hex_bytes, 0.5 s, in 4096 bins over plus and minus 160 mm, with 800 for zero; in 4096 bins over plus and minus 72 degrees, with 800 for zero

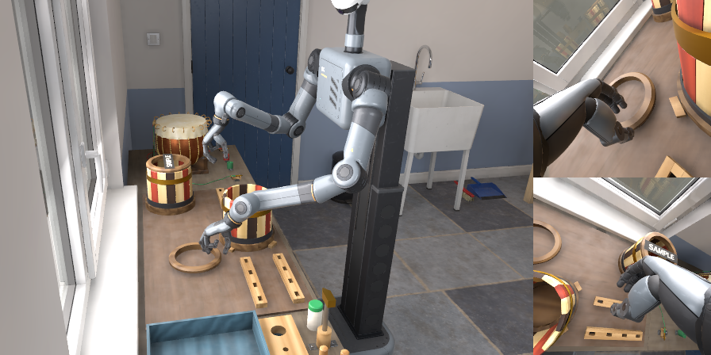R -164 699 1805, 38 92 -4, -92 38 10, 34, tips 17 21 124, 26 72 125, 6 72 125, -13 40 67. L -143 913 1467, 0 100 0, 98 0 -20, 40, tips 17 -19 123, 26 -75 125, 6 -75 125, -13 -40 67. Base. Camera 980, 1 40 92, 100 -3 0

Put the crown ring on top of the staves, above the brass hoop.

7FE8017FB804801803A4F800800800800800800800800800800800800804800837800800800960800800800800800800800800800800800800800800800
